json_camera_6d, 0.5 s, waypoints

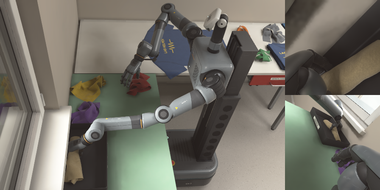R -65 -88 1765, -15 77 62, -58 44 -68, 96, tips 17 -13 122, 29 106 123, 6 107 124, -18 107 121. L -369 324 1499, -18 81 56, 97 4 25, 46, tips 17 -16 124, 26 -79 126, 6 -79 125, -16 -84 122. Base. Camera 2133, 8 -69 -72
{"right": {"position": [-0.065, -0.088, 1.765], "rotation": [0.799, 0.469, -0.378, -0.582, 0.440, -0.684], "gripper": 0.096, "thumb": [0.017, -0.013, 0.122], "index": [0.029, 0.106, 0.123], "middle": [0.006, 0.107, 0.124], "ring": [-0.018, 0.107, 0.121]}, "left": {"position": [-0.369, 0.324, 1.499], "rotation": [-0.176, -0.591, 0.787, 0.968, 0.041, 0.247], "gripper": 0.046, "thumb": [0.017, -0.016, 0.124], "index": [0.026, -0.079, 0.126], "middle": [0.006, -0.079, 0.125], "ring": [-0.016, -0.084, 0.122]}, "base": [0.000, 0.000, 0.000]}

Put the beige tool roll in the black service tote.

{"right": {"position": [-0.066, -0.087, 1.765], "rotation": [0.799, 0.468, -0.378, -0.582, 0.441, -0.683], "gripper": 0.096, "thumb": [0.017, -0.013, 0.122], "index": [0.029, 0.106, 0.123], "middle": [0.006, 0.107, 0.124], "ring": [-0.018, 0.108, 0.121]}, "left": {"position": [-0.371, 0.326, 1.501], "rotation": [-0.174, -0.603, 0.779, 0.969, 0.035, 0.244], "gripper": 0.080, "thumb": [0.017, 0.006, 0.122], "index": [0.027, -0.089, 0.125], "middle": [0.006, -0.089, 0.125], "ring": [-0.016, -0.087, 0.121]}, "base": [0.000, 0.000, 0.000]}
